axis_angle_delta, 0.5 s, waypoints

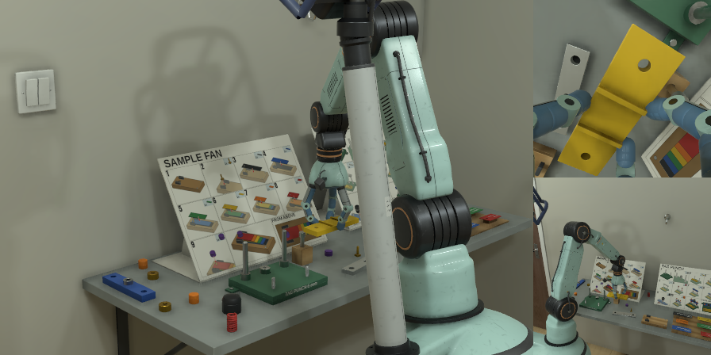R 351 -164 112, 1 -2 -100, 100 -3 1, 48, tips 0 -38 147, 23 17 145, -22 17 145. Base. Camera -838 1209 685, 69 -68 -25, -70 -71 0

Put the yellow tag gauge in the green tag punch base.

position: -3.2 16.0 -1.5; rotation: 0.94 0.34 -0.02 1.1; gripper: 3.3; thumb: 0.0 1.3 -0.3; index: -0.6 -0.7 -0.3; middle: 0.4 -0.7 -0.2
base: 0.0 0.0 0.0
